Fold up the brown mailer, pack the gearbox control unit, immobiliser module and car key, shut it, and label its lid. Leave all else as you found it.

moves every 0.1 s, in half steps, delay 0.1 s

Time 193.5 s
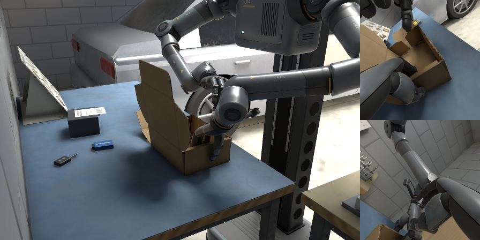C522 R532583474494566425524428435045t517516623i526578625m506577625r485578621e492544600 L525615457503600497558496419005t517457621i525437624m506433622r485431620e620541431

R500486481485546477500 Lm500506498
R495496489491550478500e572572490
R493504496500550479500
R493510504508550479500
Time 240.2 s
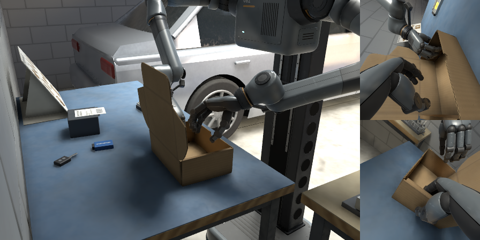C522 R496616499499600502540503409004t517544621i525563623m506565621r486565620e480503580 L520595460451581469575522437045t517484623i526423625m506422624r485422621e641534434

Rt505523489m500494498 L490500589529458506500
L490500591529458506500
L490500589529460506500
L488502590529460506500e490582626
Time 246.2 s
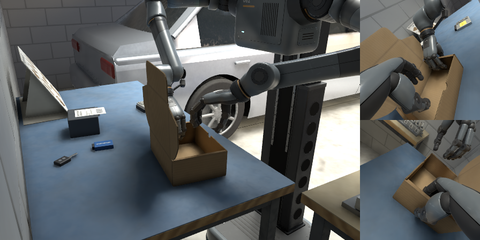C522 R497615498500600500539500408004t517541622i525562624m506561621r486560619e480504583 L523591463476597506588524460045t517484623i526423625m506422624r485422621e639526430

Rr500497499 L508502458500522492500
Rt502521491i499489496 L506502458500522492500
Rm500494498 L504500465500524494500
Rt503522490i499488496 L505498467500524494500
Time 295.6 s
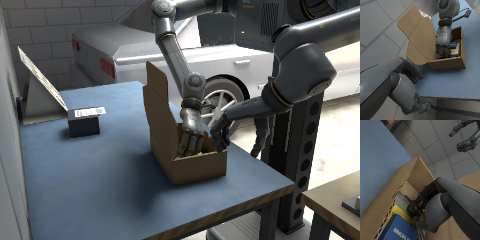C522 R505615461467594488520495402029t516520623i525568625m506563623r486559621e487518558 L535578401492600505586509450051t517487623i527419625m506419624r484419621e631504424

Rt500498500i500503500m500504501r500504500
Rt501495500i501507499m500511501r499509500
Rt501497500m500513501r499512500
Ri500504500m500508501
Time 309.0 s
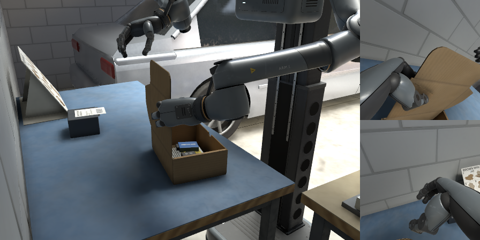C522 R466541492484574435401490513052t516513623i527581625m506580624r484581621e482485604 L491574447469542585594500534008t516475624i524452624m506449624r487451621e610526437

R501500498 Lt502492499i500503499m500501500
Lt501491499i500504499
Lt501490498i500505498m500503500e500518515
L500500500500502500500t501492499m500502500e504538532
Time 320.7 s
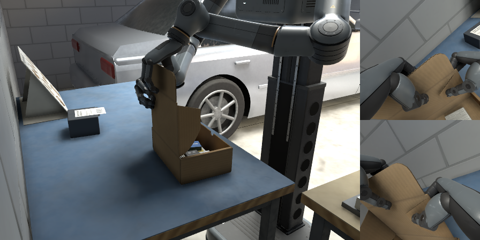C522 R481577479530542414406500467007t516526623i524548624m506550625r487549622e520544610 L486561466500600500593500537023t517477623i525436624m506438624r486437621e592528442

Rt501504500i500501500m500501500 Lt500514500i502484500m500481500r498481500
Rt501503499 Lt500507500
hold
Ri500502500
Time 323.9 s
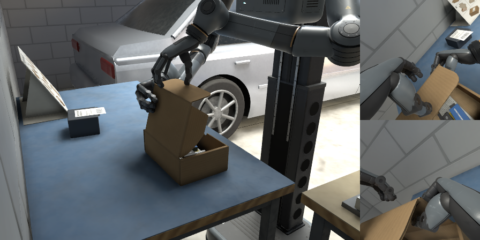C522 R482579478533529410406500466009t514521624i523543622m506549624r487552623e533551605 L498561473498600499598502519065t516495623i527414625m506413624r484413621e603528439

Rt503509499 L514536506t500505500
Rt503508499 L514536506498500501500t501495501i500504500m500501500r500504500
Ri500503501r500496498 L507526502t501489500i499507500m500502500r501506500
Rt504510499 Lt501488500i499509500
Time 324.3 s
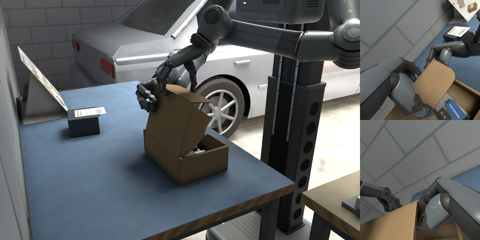C522 R482579479533529410406500466015t513518624i524548624m506550624r487550622e533551605 L501566474497600499598503519070t517498623i528409624m506413624r484415621e607530441

Rm500501500 Lt500488500i499510501m500502500
Li499512501
Lt500487501
Rt504511498i500501500 L499514496499496498500t501486501i499514501m500503500
Rt504513498i500500499m500499500 L496514493499492498500t501485500
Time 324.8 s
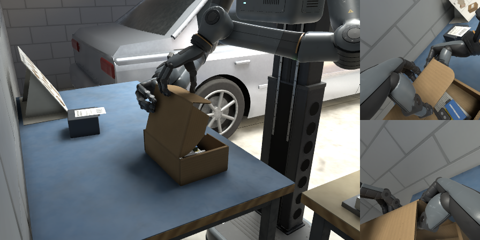C522 R482579479533529410406500466015t513518624i524548624m506551624r487550622e533551605 L501567474497600499598504520069t517497623i528408624m506414624r484419621e608531441

Rt504513498 L493514492499490498500t501484500i499514501m500504500
Rt504516498i500500499m500498500r500496498 L493514490499490498500t502483500i499515500
Rt504517497m500498499 L494514487499490498500e494500502
L495512489500490500500t503482499i499515500m500504500
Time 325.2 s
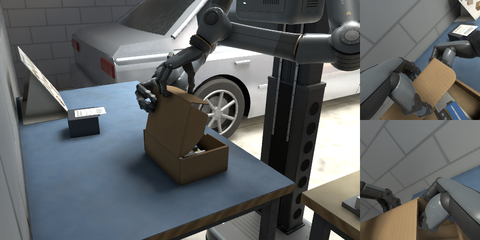C522 R482579478532529410406500466009t514521624i523543622m506550624r487552623e533551604 L499567473496600498596504526066t516495624i528410624m506415624r484419621e607532442

Rt503512498i500503501 L498510492t503481499m500505500
Rt502510498i500503501m500501500 L501508496499498498500t503480499i499515500
Rt502509499i500504502 L501508496
Rt502507499r500495498 Lt502478498i499516499m500506499
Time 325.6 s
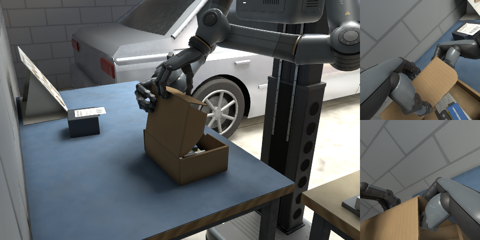C522 R481579478532529410406500466008t515522624i523544622m506549623r487552623e533551604 L499568472495600498595505530064t516494624i527411624m506415624r484419621e606532442

Rm500501501 Lt502483499i499512500m500505499
Ri500502501 L499512496500498494500t501494500i500504500m500501500
Rt503511498i500499500m500499500 L497516497503498491500t500501500i500499500m500499500r500499500
Rt503512498i500498499 L497518497505498490500
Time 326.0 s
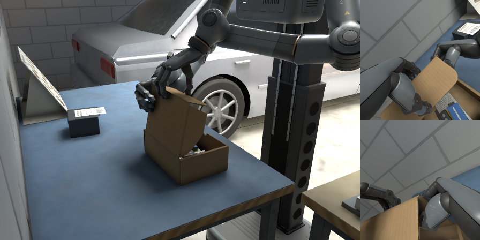C522 R481579478532529410406500466011t515522624i524548624m506551624r487553623e533551604 L498568472496600498595504530064t516494624i527411624m506415624r484419621e606532442

Rt503511498 L495516497505500490500
L496514499505500490500
Rt503512498 L496514499504500493500
Rt503513498i500499500 L498510501503500495500
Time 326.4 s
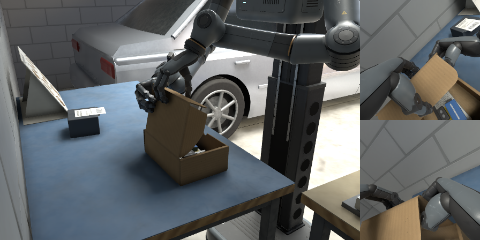C522 R481579478532529410406500466009t515522624i523546623m506550624r487553623e533551604 L498570471503600502595496531067t516495624i528409624m506414624r484418621e603532443

Rt503514497m500499499 L500508500
L500506500
Rt503512498 Lt500501500
Rt502509498i500502500m500501500 Lt501496500i500506501m500502500
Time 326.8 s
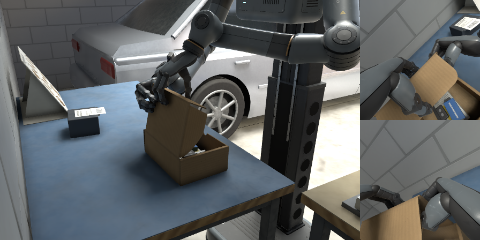C522 R481579478532529410406500466008t515523624i523545623m506550624r487553623e533551604 L498571471505600503595494531067t516495624i528409624m506413624r484418621e602532443

Rt502507499i500503501 L498504499t501494500
Rt502507499 L497502497
L497500497
Rt502508499 L497498497
L499496496t501493500i500506500m500502500r500501500
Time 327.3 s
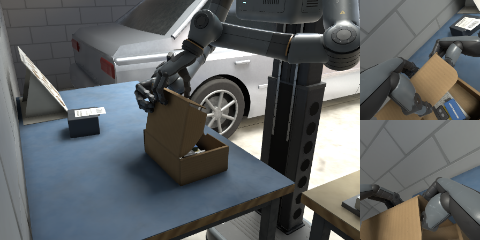C522 R481579478532529410406500466009t515523624i523546623m506550624r487553623e533551604 L497571471505600503595494531065t517494624i527410625m506414624r484418621e602532443

L499496498t501492500i499507500m500503500
Lt500491500i499508500
Rt502507499 Lt500490500i499509500m500504500r500502500
Lt500489500i499509500m500505500
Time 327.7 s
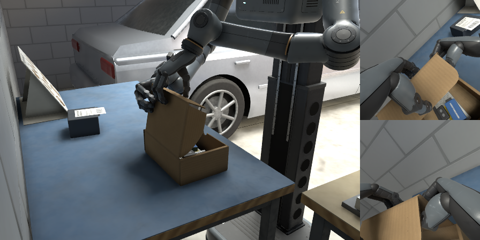C522 R481579478532529410406500466009t515523624i523546623m506550624r487553623e533551604 L497570471506600503595494531061t517490624i527412625m506415624r484419621e602531442

Lt500492500r500502500
Rt502507499 Lt500498500i499507500m500503500
Lr500501500
R502500499501500502500t502506499i500505501m500502501r500498498
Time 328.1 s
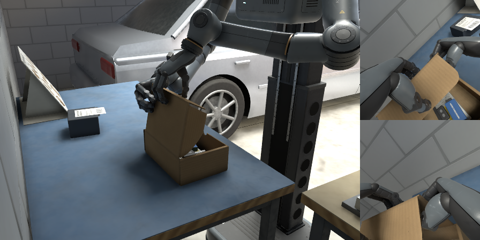C522 R481579478532529410406500466010t515522624i523546623m506550624r487552623e533551604 L497570471506600503595494531056t517488624i527413625m506417625r485421621e601531442

R510502497499500504500t502500499i501515503m500513502r499507500 Li500506500
R514506498500500506500t502493500i502527503m500525502r498520500
R511508501500500506500t501490500i503529501m500527500r498523499 L502500499t500496500i500505500
R506506505500500506500t500490500i502523498m500518499 Lt500494500i500505500r500502500
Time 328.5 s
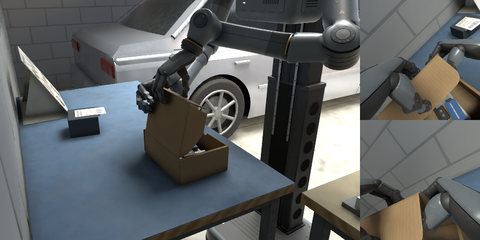C522 R483580478531530410406497466031t517519624i525564627m506568626r486565623e536551604 L497570471506600503595494531057t517489624i527414625m506418625r485421621e601531442

R501504510500500506500t500493499r499509499
R502500514499500509500r499506499 Lm500502500
R501498516499500509500
R500496519499500509500t501500500
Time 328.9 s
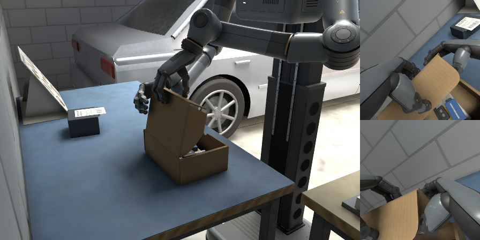C522 R483580481530531410406491466055t516509623i527581625m506581625r485579621e539552604 L497570471506600503595494531056t517488624i527414625m506418625r485423621e601531442

R499498523500500506500t501501500
R496496526498504507500t501502500 Lt500495499i500506500m500503499
R492498530498510507500
R495500533497518503500t500503501
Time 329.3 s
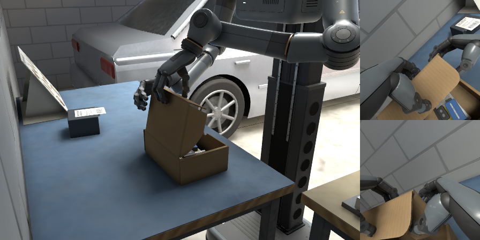C522 R482580486526532409406486468055t517510623i527581625m506581625r484581621e544553606 L497570471506600503595494531055t517488624i527415625m506418625r485423621e602531442

R500504540496524501500
R497508545496528499500 Lt500494500i500506500r500501500
R488508541495528497500
R475502543497526497500 Lm500503500r500502500
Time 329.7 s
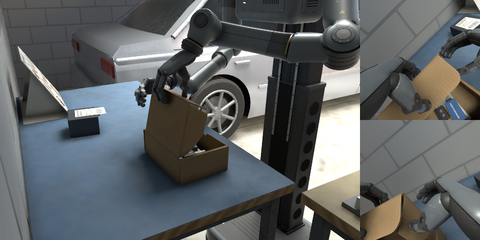C522 R481581495509530405402485486052t517512624i527581625m506581625r484581621e560554604 L497570471506600503595494531053t517487624i527416625m506419624r485423621e602531442

R458494555498522499500e537498491 Li500506500
R466494552507516502500e517496509
R500506527525510505500
R526518503540506509500 Lr500501500
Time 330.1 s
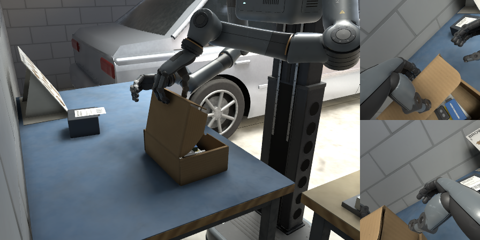C522 R475581505495533406401485500052t517512624i527581625m506581625r484581621e569554602 L497570471506600503595494531051t517487624i527417625m506421624r485425621e601531442

R538522493547504509500
R538522493547504509500 Lt500497500i500504500
R538524493545504509500 Lt500498500i500503500m500501500
R538528493545502509500e460498520 Lt499499500
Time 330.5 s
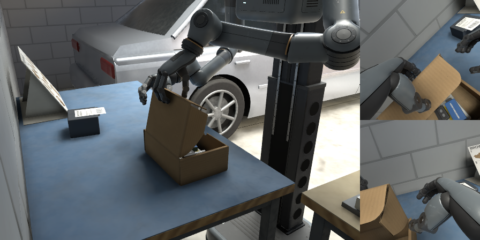C522 R482587505489563423402479497052t517512624i527581625m506581625r484581621e565552612 L497570471505600503595494531051t517487624i527417625m506421624r485426621e602531442

R538528493547502509500e466502504
R530522495540502507500e481504493 Lt499499500
R516512497e493502492
R504504499504500501500e497500497 Lt500499500
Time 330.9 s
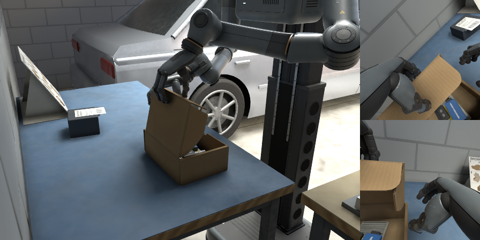C522 R489592504485582445403476491052t517512624i527581625m506581625r484581621e560552613 L497570471505600503595494531052t517488624i527417625m506421624r485426621e602532442

Li500502500
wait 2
Lt500499500
R498500499
hold
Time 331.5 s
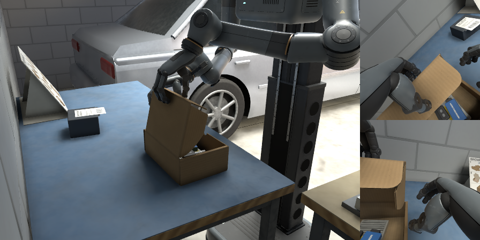C522 R489593504484582445403476491052t517512624i527581625m506581625r484581621e559552613 L497570471505600503595494531052t517488624i527417625m506421624r485426621e602531442

Lt499497500
Li500503500
hold
R501500498t500502500i500498500m500498500r500498500 Li500502500
R508516491t500504500i500495500m500495500r500495500 Lt499498500
R514532485m500495500 Lt499499500
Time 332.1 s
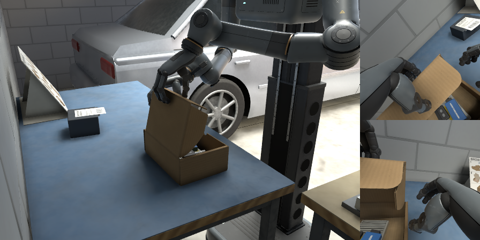C522 R489593504484582445403476491050t517513624i527580625m506580625r484580621e559552613 L497570471506600503595494531052t517488624i527417625m506421624r485426621e602531442

R512538486t500504500i499495500m500495500r500495500
R509536489t500504500i500496500m500496500r500496500 Lt499498500
R505532494t500500499i500499500m500499500 L505506503499500502500t500496500
R501526498t500507499i500495499m500498500r500499500 L511514509497502503500i500503500
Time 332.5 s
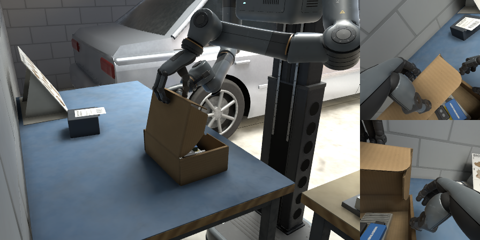C522 R491601501484582445403476491039t518518624i526574625m506574625r485574621e561553609 L497570471505600503595494531052t517488624i527417625m506421624r485426621e601531442

R501524502t499513497i499491498m500496499 L516522512494502508500
Rt499519496i499487497m500493498 L517532509492500515500t499498500i500502500
Rt496494501i500503500m500501500 L522540512486500523500
Rt495487503 L531544518480500531500
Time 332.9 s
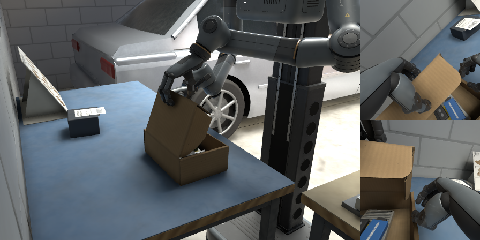C522 R492603501485582445403476491015t520535620i525564623m506569623r485573621e562553608 L501574473496600498595504531052t517488624i527418625m506421624r485426621e607534444

Rt495480504i501508502 L538544522478500536500t499499500
Rt495480504 L540548521477500541500t500497500i500501500e579524539
Rt494479503 L535550519477500541500t501496500i500502500e569520542
Rt494477503 L528550517478500536500
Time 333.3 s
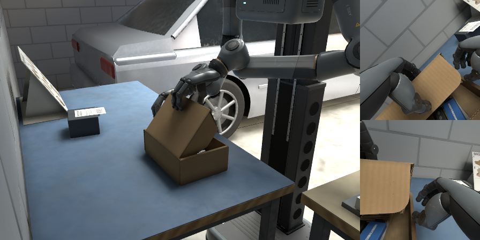C522 R491603501484582444403475491026t519530622i526573625m506573624r485573621e561553608 L508582477469593482589535528052t517489624i527419625m506422624r485426621e623539450

Rt495476502 L516534510486502523500t500497500
Rt495475502 L505518503i500501500
Rt495474501 L498506499
Rt495473501 Lt500498500
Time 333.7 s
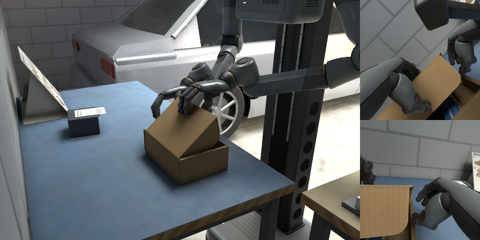C522 R491602501484581444403475491029t518528623i526573625m506573624r485573621e561553608 L511587479457587475584549524052t517489624i527419625m506422624r485426621e630541456

Rt495472500
R501512502t495471500 L494502495i500500499
R495508506t494470500 L492504494499500502500
R497508505t494471499 L497512497494500508500
R501510504 L504520501490500516500t501495500i500501500
